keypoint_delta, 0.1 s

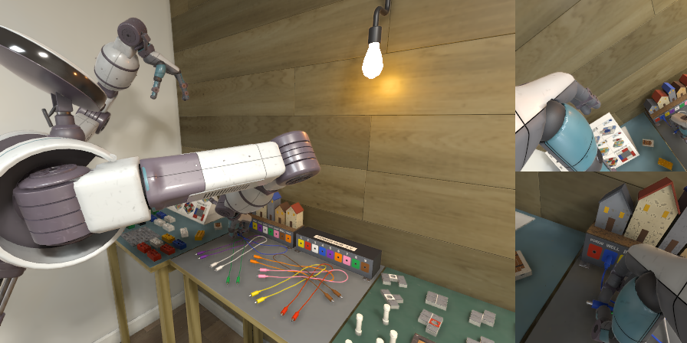R -102 552 1102, -20 96 19, 69 0 72, 0, tips 23 44 133, 28 69 135, 9 56 79. L -357 -77 1110, 0 100 0, -69 0 -73, 119, tips 21 14 152, 30 -130 154, 6 -130 154. Base. Camera 570, 0 22 98, 100 2 0

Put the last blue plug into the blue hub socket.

R517467478502500506514500507t502507497i501494497m500500499 L500500500
